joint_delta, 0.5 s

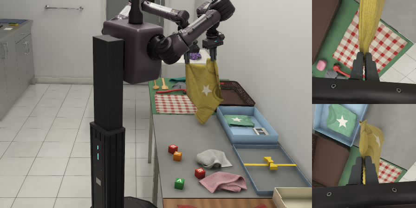R joints 136 27 -120 102 -73 28 80, 509 -129 1211, 18 -2 -98, -97 15 -18, 4. L joints 122 25 -119 95 -68 18 60, 549 108 1134, 18 -3 -98, -97 16 -18, 3. Torso joints 829. Base. Camera -1034 -1416 1705, 61 70 -37, 76 -65 4

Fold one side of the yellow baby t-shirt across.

R514463493478501513562502 L494499499441508511397497
